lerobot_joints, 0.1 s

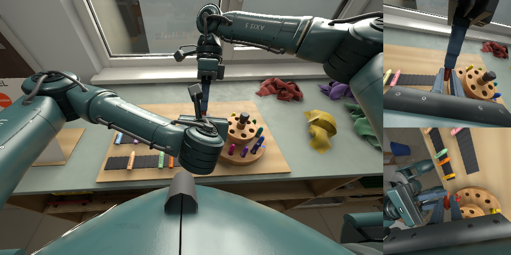R joints 100 19 -96 74 -52 102 -23, 432 -57 192, -50 9 -86, 85 -13 -50, 14. L joints 86 7 -96 126 25 -105 102, 408 -53 169, 85 -14 -50, -17 -99 -1, 14. Torso joints 283. Base. Head -3 49. Camera 107 -4 468, 66 -3 -75, -5 -100 0
{"right_j1.pos": 100.1, "right_j2.pos": 18.6, "right_j3.pos": -96.2, "right_j4.pos": 73.7, "right_j5.pos": -52.0, "right_j6.pos": 102.2, "right_j7.pos": -23.2, "right_grip.pos": 13, "left_j1.pos": 85.5, "left_j2.pos": 7.0, "left_j3.pos": -96.4, "left_j4.pos": 125.6, "left_j5.pos": 24.7, "left_j6.pos": -105.4, "left_j7.pos": 102.5, "left_grip.pos": 13, "t1.pos": 282.7, "forward.pos": 0.0, "left.pos": 0.0, "turn_left.pos": 0.0, "pan.pos": -2.9, "tilt.pos": 48.7}

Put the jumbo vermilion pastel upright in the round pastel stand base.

{"right_j1.pos": 100.1, "right_j2.pos": 18.6, "right_j3.pos": -96.2, "right_j4.pos": 73.8, "right_j5.pos": -52.0, "right_j6.pos": 102.2, "right_j7.pos": -23.2, "right_grip.pos": 8, "left_j1.pos": 85.5, "left_j2.pos": 7.0, "left_j3.pos": -96.4, "left_j4.pos": 125.6, "left_j5.pos": 24.7, "left_j6.pos": -105.4, "left_j7.pos": 102.5, "left_grip.pos": 27, "t1.pos": 282.7, "forward.pos": -0.1, "left.pos": 0.1, "turn_left.pos": 0.0, "pan.pos": -2.9, "tilt.pos": 48.7}
